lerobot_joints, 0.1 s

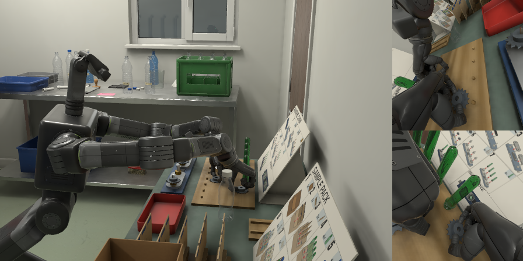R joints 113 33 -109 84 -103 50 -136, 655 -142 858, 0 0 -100, 97 25 0, 14, tips 18 26 106, 17 65 108, 6 44 71, -10 41 64, -21 40 57. L joints 82 12 -57 72 79 -76 -24, 583 -36 859, 0 0 -100, -25 97 0, 14, tips 17 -26 106, 17 -65 108, 7 -44 71, -10 -40 64, -21 -39 57. Torso joints 178. Base. Camera 310 -1473 1475, 13 95 -27, 99 -13 1
{"right_j1.pos": 112.8, "right_j2.pos": 33.4, "right_j3.pos": -109.2, "right_j4.pos": 83.6, "right_j5.pos": -103.2, "right_j6.pos": 49.8, "right_j7.pos": -135.9, "right_grip.pos": 14, "right_thumb_x.pos": 17.6, "right_thumb_y.pos": 25.8, "right_thumb_z.pos": 106.5, "right_index_x.pos": 17.4, "right_index_y.pos": 64.9, "right_index_z.pos": 107.9, "right_middle_x.pos": 6.2, "right_middle_y.pos": 43.8, "right_middle_z.pos": 71.1, "right_ring_x.pos": -9.8, "right_ring_y.pos": 40.7, "right_ring_z.pos": 63.7, "right_little_x.pos": -21.0, "right_little_y.pos": 39.8, "right_little_z.pos": 57.4, "left_j1.pos": 82.1, "left_j2.pos": 12.5, "left_j3.pos": -57.4, "left_j4.pos": 72.2, "left_j5.pos": 78.7, "left_j6.pos": -76.5, "left_j7.pos": -24.5, "left_grip.pos": 15, "left_thumb_x.pos": 16.7, "left_thumb_y.pos": -25.6, "left_thumb_z.pos": 106.4, "left_index_x.pos": 17.5, "left_index_y.pos": -65.1, "left_index_z.pos": 107.6, "left_middle_x.pos": 6.6, "left_middle_y.pos": -44.0, "left_middle_z.pos": 71.3, "left_ring_x.pos": -9.7, "left_ring_y.pos": -40.0, "left_ring_z.pos": 63.7, "left_little_x.pos": -21.0, "left_little_y.pos": -39.0, "left_little_z.pos": 56.9, "t1.pos": 177.7, "forward.pos": 0.0, "left.pos": 0.0, "turn_left.pos": 0.0}

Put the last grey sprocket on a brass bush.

{"right_j1.pos": 114.1, "right_j2.pos": 33.5, "right_j3.pos": -108.6, "right_j4.pos": 83.6, "right_j5.pos": -101.9, "right_j6.pos": 51.2, "right_j7.pos": -136.8, "right_grip.pos": 0, "right_thumb_x.pos": 17.6, "right_thumb_y.pos": 33.7, "right_thumb_z.pos": 103.2, "right_index_x.pos": 19.6, "right_index_y.pos": 55.1, "right_index_z.pos": 103.6, "right_middle_x.pos": 6.2, "right_middle_y.pos": 43.8, "right_middle_z.pos": 68.0, "right_ring_x.pos": -9.8, "right_ring_y.pos": 40.7, "right_ring_z.pos": 60.8, "right_little_x.pos": -20.5, "right_little_y.pos": 40.1, "right_little_z.pos": 56.2, "left_j1.pos": 84.1, "left_j2.pos": 12.7, "left_j3.pos": -57.9, "left_j4.pos": 72.3, "left_j5.pos": 80.1, "left_j6.pos": -77.1, "left_j7.pos": -23.7, "left_grip.pos": 0, "left_thumb_x.pos": 17.0, "left_thumb_y.pos": -32.5, "left_thumb_z.pos": 104.1, "left_index_x.pos": 18.6, "left_index_y.pos": -57.8, "left_index_z.pos": 104.8, "left_middle_x.pos": 6.6, "left_middle_y.pos": -44.0, "left_middle_z.pos": 68.3, "left_ring_x.pos": -9.7, "left_ring_y.pos": -40.0, "left_ring_z.pos": 60.7, "left_little_x.pos": -20.2, "left_little_y.pos": -39.3, "left_little_z.pos": 54.8, "t1.pos": 177.3, "forward.pos": -0.1, "left.pos": 0.1, "turn_left.pos": 0.0}
